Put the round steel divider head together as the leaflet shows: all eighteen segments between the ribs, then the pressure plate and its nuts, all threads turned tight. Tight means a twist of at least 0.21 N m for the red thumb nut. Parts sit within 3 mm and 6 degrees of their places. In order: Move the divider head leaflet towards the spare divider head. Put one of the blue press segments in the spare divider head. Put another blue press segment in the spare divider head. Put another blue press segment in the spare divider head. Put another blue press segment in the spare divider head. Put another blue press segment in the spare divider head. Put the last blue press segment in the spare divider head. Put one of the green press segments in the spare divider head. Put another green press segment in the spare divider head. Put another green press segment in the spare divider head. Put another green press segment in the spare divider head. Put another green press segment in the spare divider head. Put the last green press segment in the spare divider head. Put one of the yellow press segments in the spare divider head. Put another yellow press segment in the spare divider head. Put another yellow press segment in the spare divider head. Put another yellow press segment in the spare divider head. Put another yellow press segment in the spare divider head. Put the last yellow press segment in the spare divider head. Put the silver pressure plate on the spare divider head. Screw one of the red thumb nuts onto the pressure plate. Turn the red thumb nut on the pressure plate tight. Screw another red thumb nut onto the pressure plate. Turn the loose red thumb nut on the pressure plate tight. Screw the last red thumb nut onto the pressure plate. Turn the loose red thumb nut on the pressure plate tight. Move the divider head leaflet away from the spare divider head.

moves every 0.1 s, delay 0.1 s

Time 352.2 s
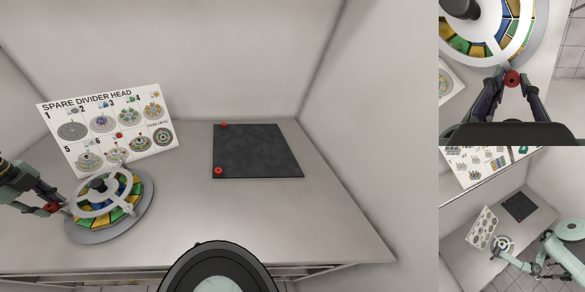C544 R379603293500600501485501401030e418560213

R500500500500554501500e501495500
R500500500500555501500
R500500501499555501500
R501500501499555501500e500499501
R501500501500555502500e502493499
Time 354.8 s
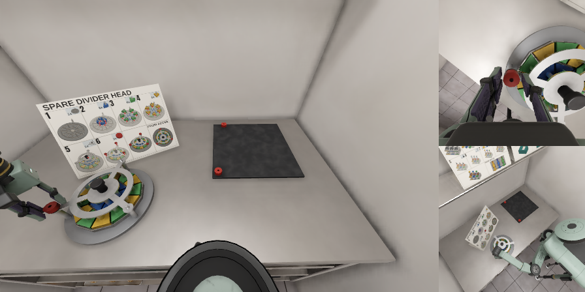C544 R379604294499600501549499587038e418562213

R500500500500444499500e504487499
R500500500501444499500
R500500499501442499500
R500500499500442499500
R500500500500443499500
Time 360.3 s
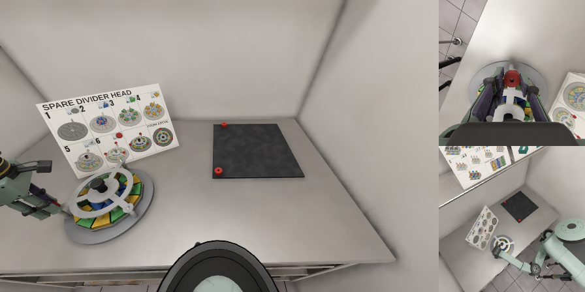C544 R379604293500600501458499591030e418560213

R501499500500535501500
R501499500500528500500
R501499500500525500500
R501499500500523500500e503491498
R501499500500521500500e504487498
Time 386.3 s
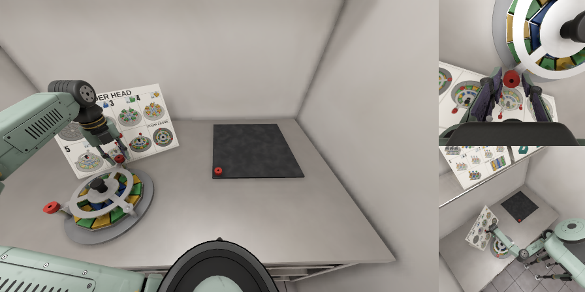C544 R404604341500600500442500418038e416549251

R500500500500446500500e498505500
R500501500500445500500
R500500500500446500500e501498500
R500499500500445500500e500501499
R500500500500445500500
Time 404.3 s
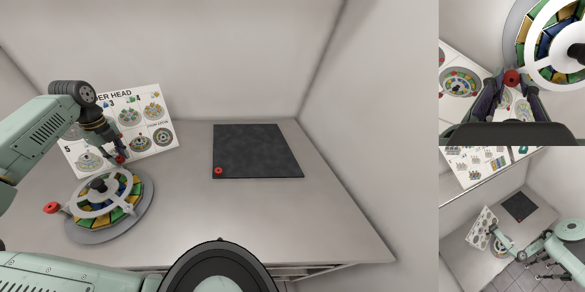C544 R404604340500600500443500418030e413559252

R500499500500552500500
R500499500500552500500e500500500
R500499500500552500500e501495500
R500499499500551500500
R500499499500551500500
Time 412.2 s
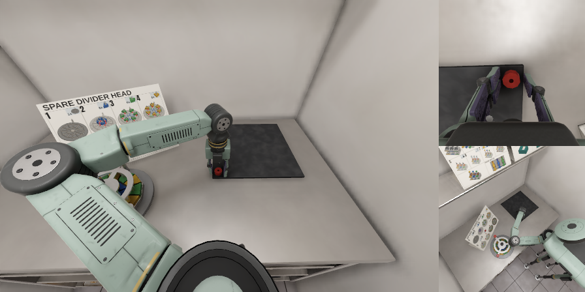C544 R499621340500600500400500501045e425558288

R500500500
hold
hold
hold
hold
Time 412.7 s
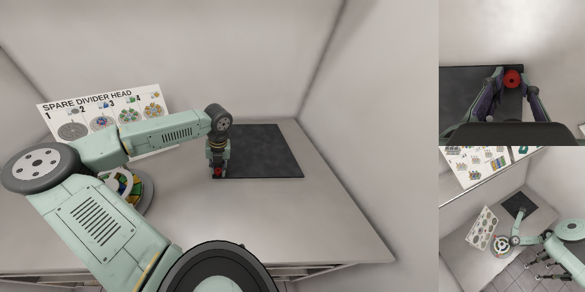C544 R499621340500600500400500501030e425558288

hold
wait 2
R500492500
R502482499500499500490
R506469496
R512460491500499500500
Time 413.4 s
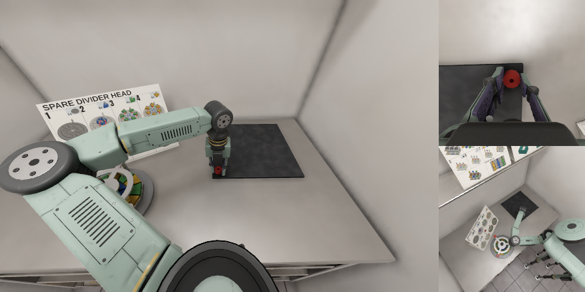C544 R499618339500600500400500501029e425556287

R520458485500497500500
R528462479499495500500e514478507
R536469474499493500500e517490518
R539478472499491500500e518492520
R541485470499490500500e522492523
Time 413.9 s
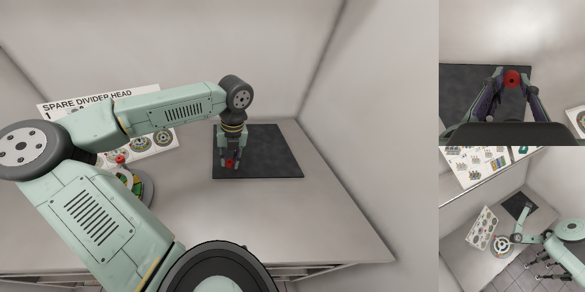C544 R511598331500600501400500494029e431546290

R544489468500489500500e525495528
R545494468500489499500e529501533
R544498469499489499500e533497530
R544499468499490499500e538498531
R543500468500491500500e542501533
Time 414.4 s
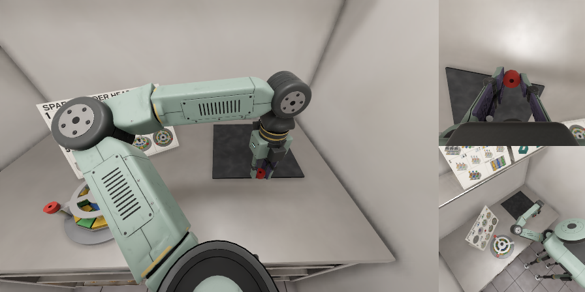C544 R534593315500600501403500475029e445543305

R538500472500492500500e541503530
R532501478499494499500e536504523
R522500485499496499500e525506516
R513500490e517507512
R506500495e508504506
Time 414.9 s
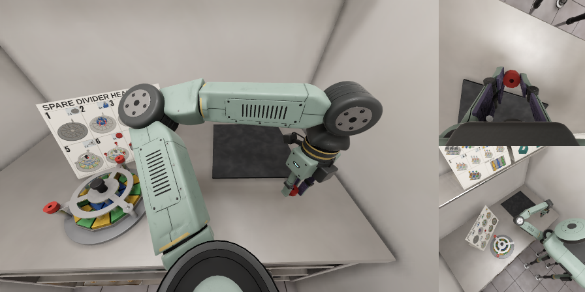C544 R552592301499600500407500463029e465544318

Re503502502
hold
hold
hold
B500502500
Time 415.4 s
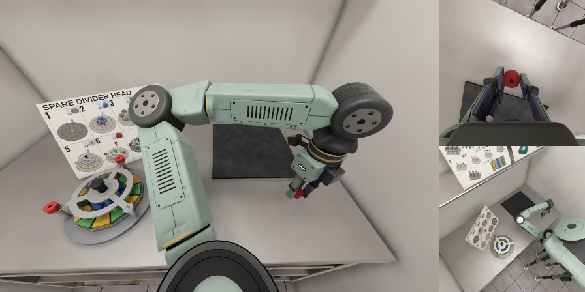C544 R554592300500600500407500462029e467545320

B500505500
B500509500
B500512500
B500516500
B500520500
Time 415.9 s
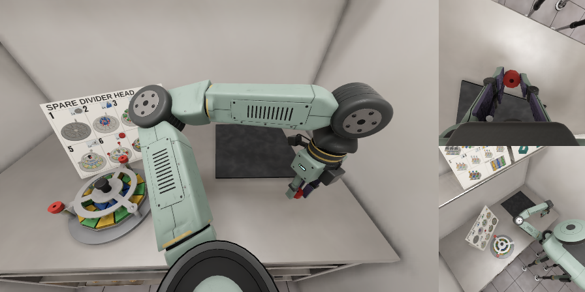C544 R554592300500600500407500462029e467545320

B500524500
B500527500
B499529501
B499532501
B500535500
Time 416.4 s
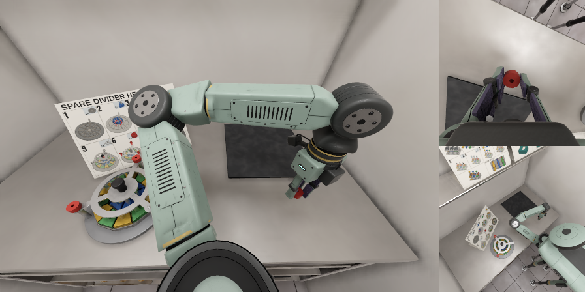C544 R554593300500600500407500462029e468545320

B500538500
B500539500
B500541501
B500543500
B499543500
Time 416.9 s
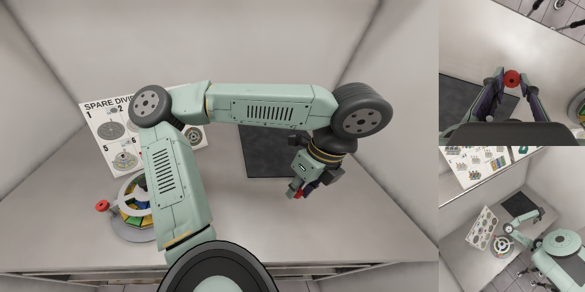C544 R554592300500600500407500462029e469545320

B499545500
B500545501
B500546501
B500546500
B500545500
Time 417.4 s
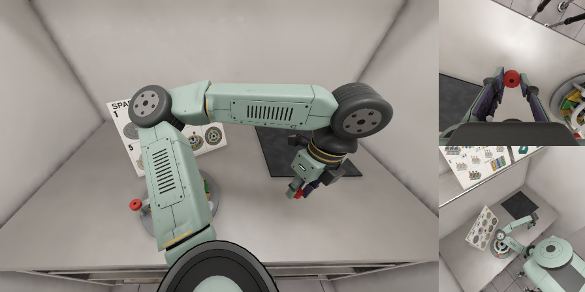C544 R554593300500600500407500462029e469545320

B500545500
B499544501
B499544501
B499543500
B500540500
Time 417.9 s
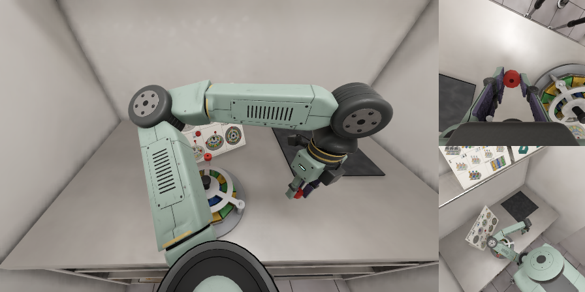C544 R554592300500600500407500462029e469545320

B500538500
B500536500
B500533500
R501500500 B500531501
B500528501
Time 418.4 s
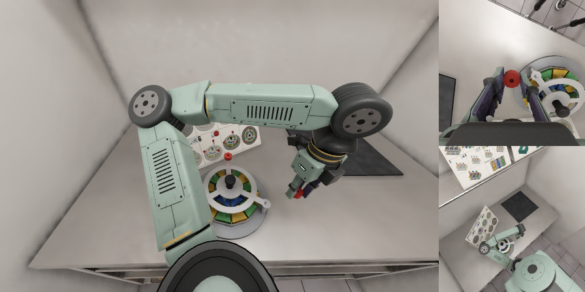C544 R554592300500600500407500462029e468545320

B500524500
B500522500
B499519500
B499515500
B500511500
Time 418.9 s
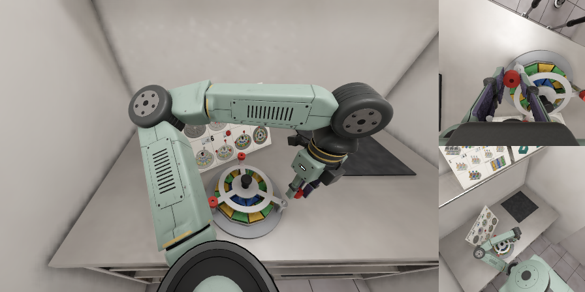C544 R554592300500600500407500462029e468545320

B500507500
hold
hold
hold
hold
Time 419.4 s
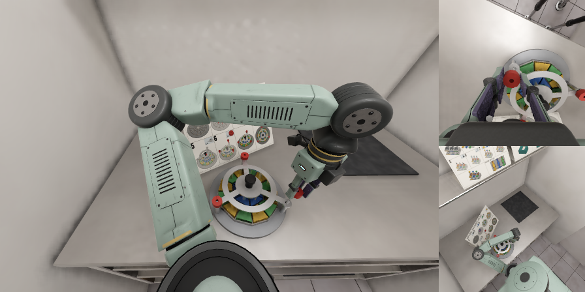C544 R554592300500600500407500462029e467545320

hold
hold
R497503499
R495506499
R495513499
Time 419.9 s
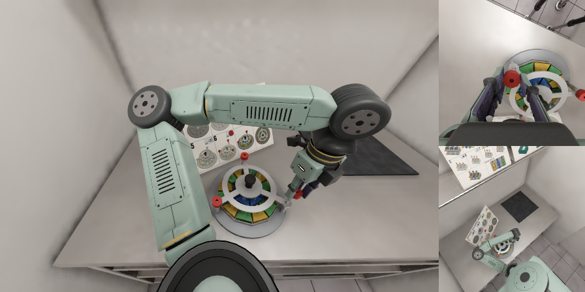C544 R553594300500600500407500462029e466545320

R497517500
R499516500
R500510500
hold
hold
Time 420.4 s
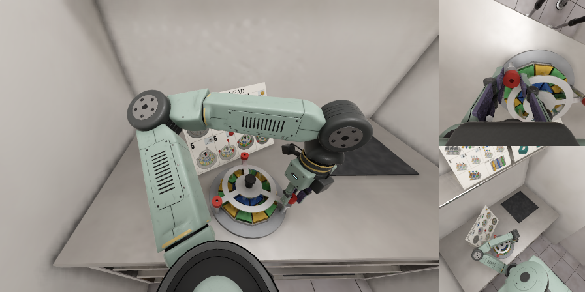C544 R552600300500600500407500462029e465548320

hold
R500501501
R500502501
R500503500
R500504500
R501504500
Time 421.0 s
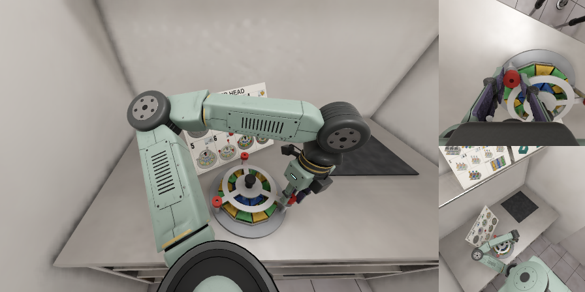C544 R552601300500600500407500462029e465548320

R501503500
R500503500
R500504500
R500505501
R500504501
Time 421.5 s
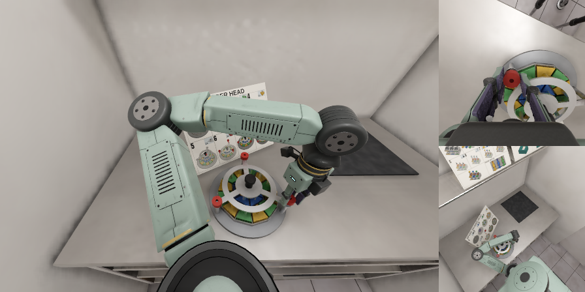C544 R552603300500600500407500462029e465549321

R500503501
hold
hold
R500502501501522499500e502515506
R500502501501544499500
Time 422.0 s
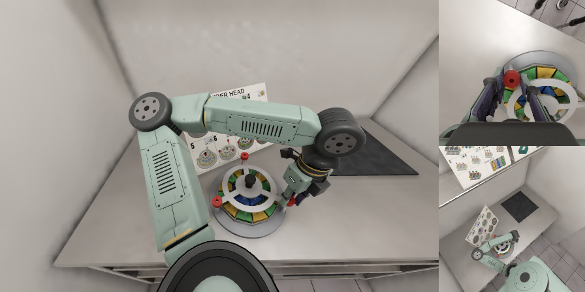C544 R552603300500600499406500465029e465549321

R500502501501555500500
R500502501501556500500e504516507
R499502501500555500500e501508503
R499502501500556500500e499502500
R499501501500557500500e498499499
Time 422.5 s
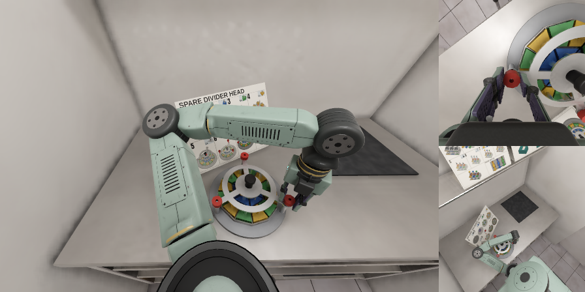C544 R552604300500600500418500558029e467558325

R499501501500556500500e499502500
R498501501501555500500e498500499
R498501501501556500500e499502500
R498501501500555500500e499499499
R498501502501556501500e499497499
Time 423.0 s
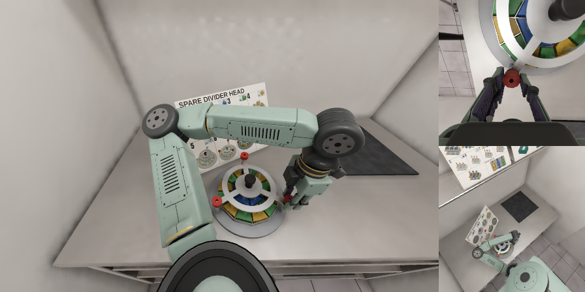C544 R553603300501600500505500600029e467558325

R498501502501556501500e500502501
R498501502501556501500e499500500
R498501502501557500500e499499499
R498501502501556500500e498499499
R498501503501556500500e498499499
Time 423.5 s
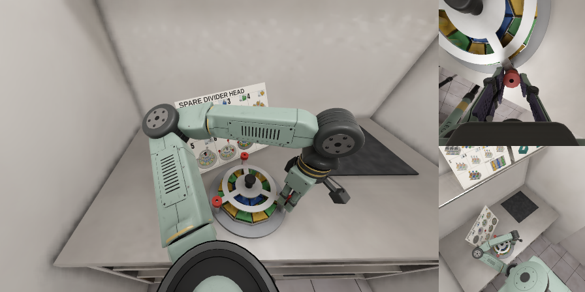C544 R553604300501600499588500548029e467558325

R498501503501555500500e499501500
R498501503502556500500e499502500
R498501503502555500500e500504501
R499501503501554500500e498498499
R499501503501555500500e498500500
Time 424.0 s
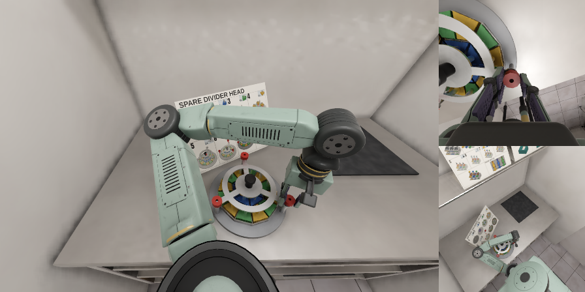C544 R552604299500600499588500452029e467559326

R499501503501556499500e498501499
R499501503501554500500
R499501503501541500500e503513504
R500501503500527500510
R500501503501514500509
